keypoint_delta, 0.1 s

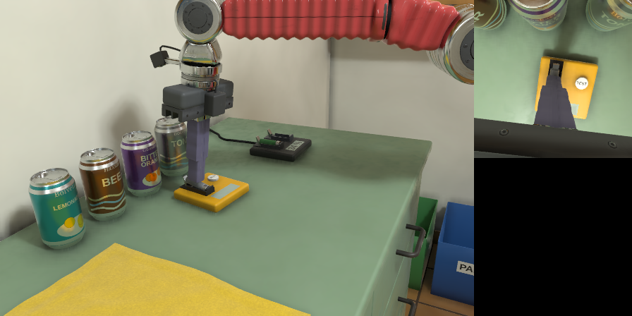R -92 315 695, -13 99 2, 60 7 80, 0. Camera 365, -2 38 92, 100 6 0

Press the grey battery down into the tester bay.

R501507500497500496502501504
